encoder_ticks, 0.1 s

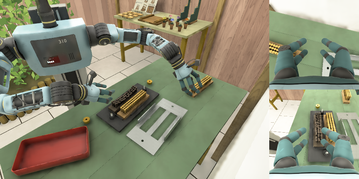R joints 67 10 -69 87 109 -68 37, 370 169 123, -40 72 -57, 87 49 0, 38, tips 19 -27 131, 19 27 131, -19 27 131, -19 -27 131. L joints -31 73 38 110 47 -67 140, 490 569 102, 59 38 -71, 59 -81 5, 38, tips 19 27 131, 19 -27 131, -19 -26 131, -19 26 131. Torso joints 643. Base. Camera 916 107 582, -72 26 -64, 36 93 -3
2815,2167,1266,3038,3285,1274,2471,38,19,-27,131,19,27,131,-19,27,131,-19,-27,131,1690,2883,2479,3297,2585,1287,3644,38,19,27,131,19,-27,131,-19,-26,131,-19,26,131,643,0,0,2048

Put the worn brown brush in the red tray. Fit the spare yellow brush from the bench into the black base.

2815,2130,1256,3015,3275,1290,2477,37,19,-28,131,19,26,131,-19,27,131,-19,-28,131,1694,2927,2454,3275,2545,1224,3788,38,19,27,131,19,-27,131,-19,-26,131,-19,26,131,643,0,0,2048
